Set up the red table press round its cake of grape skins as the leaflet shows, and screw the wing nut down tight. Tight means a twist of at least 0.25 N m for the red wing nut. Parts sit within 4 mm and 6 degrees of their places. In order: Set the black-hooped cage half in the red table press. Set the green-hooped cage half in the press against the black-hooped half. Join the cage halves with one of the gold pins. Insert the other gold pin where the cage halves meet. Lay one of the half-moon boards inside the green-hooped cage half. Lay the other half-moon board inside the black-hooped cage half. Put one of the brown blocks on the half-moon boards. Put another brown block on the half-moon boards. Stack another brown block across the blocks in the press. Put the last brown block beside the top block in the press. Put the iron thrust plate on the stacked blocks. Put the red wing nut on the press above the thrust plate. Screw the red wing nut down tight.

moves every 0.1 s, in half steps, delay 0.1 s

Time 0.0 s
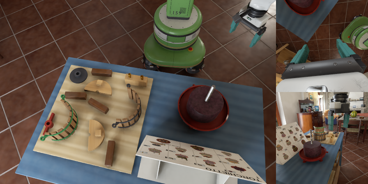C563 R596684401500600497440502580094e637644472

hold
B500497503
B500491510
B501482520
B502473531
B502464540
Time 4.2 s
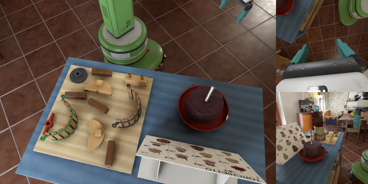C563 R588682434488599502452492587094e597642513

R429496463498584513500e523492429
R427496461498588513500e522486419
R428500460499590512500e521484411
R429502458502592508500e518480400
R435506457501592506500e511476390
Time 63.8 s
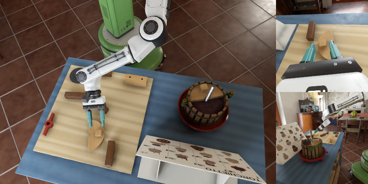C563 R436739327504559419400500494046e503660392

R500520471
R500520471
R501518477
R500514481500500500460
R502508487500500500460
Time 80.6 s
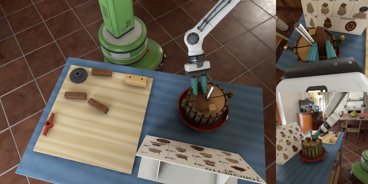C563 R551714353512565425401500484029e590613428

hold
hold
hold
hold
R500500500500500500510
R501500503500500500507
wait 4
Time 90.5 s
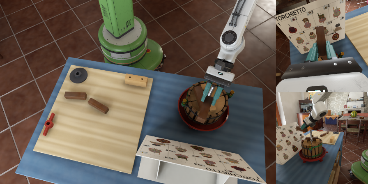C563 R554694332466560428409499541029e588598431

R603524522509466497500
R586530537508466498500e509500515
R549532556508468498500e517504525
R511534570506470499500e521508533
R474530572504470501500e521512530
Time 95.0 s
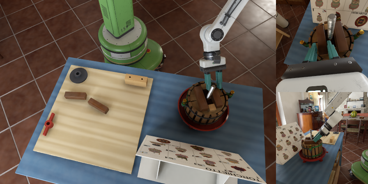C563 R567713358512570429401500483036e597610442

R447454511500508500500
R420468488500520500500
R399484472499530502500
R390502471497536501500
R387514478497538501500
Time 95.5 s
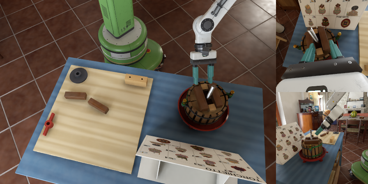C563 R551704359501569428400499497050e593603439

R386522487497538501500
R388526495497540501500
R389532505497540501500
R390534511497538501500
R390534514497538501500
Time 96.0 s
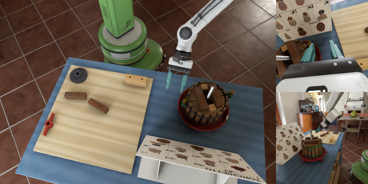C563 R520710356476568430406500533050e587611424

R391534517499538502500
R391536519499540502500
R393538520499540502500
R394536523500538500500
R394534523500538500500
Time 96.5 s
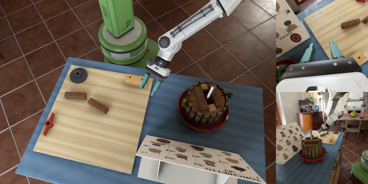C563 R491720360452566443423500564050e576621410

R394534523500538500500
R394532523501540498500
R392530522501540498500
R393528520501538498500
R394526519502538497500
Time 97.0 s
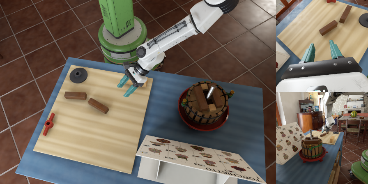C563 R462729366435567464451500587050e555627395

R392522518502538497500
R392520515501538498500
R393520513499538497500
R394520512499538497500
R399518512499536497500
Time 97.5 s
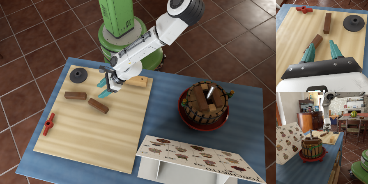C563 R433736371428569489485500599050e524628386

R422520509501530498500
R446518505500520500500
R474510502500510500500
hold
R500498500
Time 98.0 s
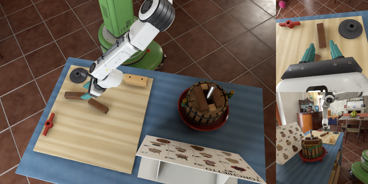C563 R415741373428569506508499600050e504632386

R500500500
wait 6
R501500498
hold
hold
hold
R489510502
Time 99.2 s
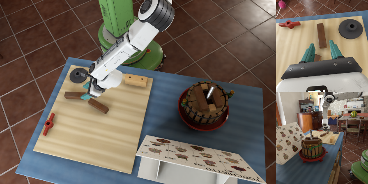C563 R415741372428570506508499600050e504632386

R479520503499500502500
R473524504
R474524502
R476522503
R482518502498500499460
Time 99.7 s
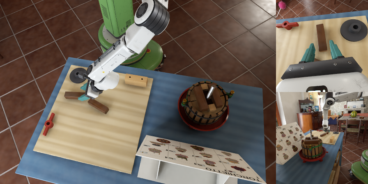C563 R410746373428569506509500600050e500638387

R489510502498500499460
R496504499500500500460
R498500499500500500460
R500500500500500500462
R500498500
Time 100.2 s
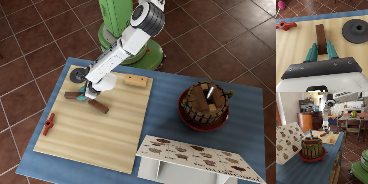C563 R407748373428569506509500600030e497640388

hold
hold
hold
hold
R503476499
R509450497500496500500
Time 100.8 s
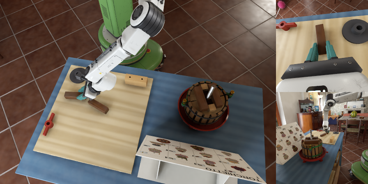C563 R407748373428569506509500600029e497640388

R529434488500484500500
R548436481500472500500
R555448479500464500500
R551462481500462500500
R548472481500462500500e552482498
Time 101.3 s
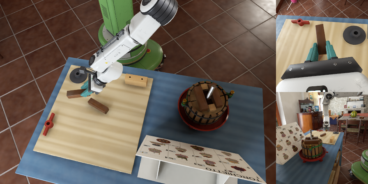C563 R417733369429570490487501599029e506625385

R548476481500462500500e553492499
R548478481500462500500e554492502
R548478481500462500500e547498502
R549480480499462502500e546498504
R552482479499462502500e543500504
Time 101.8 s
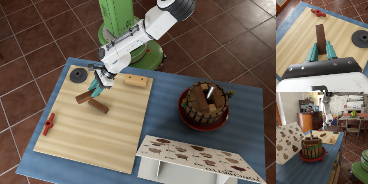C563 R430727364437570465453501588029e519621386

R552482479500462500500e540502505
R554482480500460500500e537504505
R553482482500460500500e533508505
R554484483500462500500e530504505
R555484481500462500500
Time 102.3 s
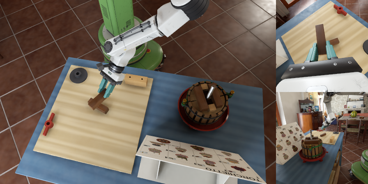C563 R445722359453570445424500565029e530621387

R555484481500462500500
R557484483500462500500
R557484483500460500500
R557484483498460499500
R558484485498462499500
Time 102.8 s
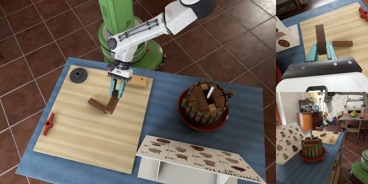C563 R460718354476570433406500534029e537622388

R559484484500462500500
R559484484500462500500
R559484484500460500500
R559484486500460500500
R559484486498462499500
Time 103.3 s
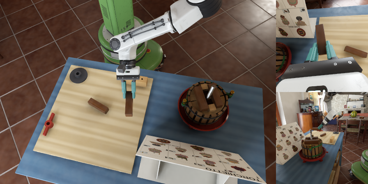C563 R476714350501570428400500499029e541622390

R559484486498462499500
R562486486500462500500e508496503
R561486488500462500500
R561486488500460500500
R563488489500460500500
